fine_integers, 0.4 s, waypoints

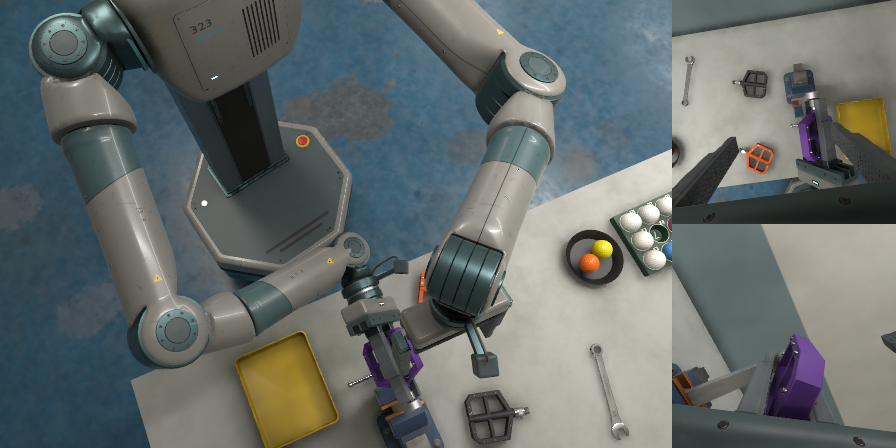R 756 -99 254, 98 -21 1, -12 -52 85, 26. L 727 -27 373, 21 -4 -98, -21 -98 0, 128. Camera 700 -203 1196, -26 18 -95, 58 82 0
75587,-9937,25351,16375,6901,14665,2635,72735,-2712,37260,30850,-3252,3379,12767

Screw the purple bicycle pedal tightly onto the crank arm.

75632,-9912,25346,17635,5211,16168,35,72743,-2711,37258,30849,-3250,3380,12767
